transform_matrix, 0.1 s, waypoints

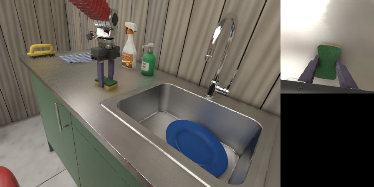R 579 270 930, -1 0 -100, 98 17 -1, 49. Camera 192 -282 1243, 67 57 -47, 69 -72 10
matrix: -0.173 0.985 -0.010 0.579 0.985 0.173 -0.004 0.270 -0.002 -0.011 -1.000 0.930; gripper: 0.049

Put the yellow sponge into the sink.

matrix: -0.180 0.984 -0.009 0.579 0.984 0.180 -0.003 0.270 -0.002 -0.009 -1.000 0.930; gripper: 0.046
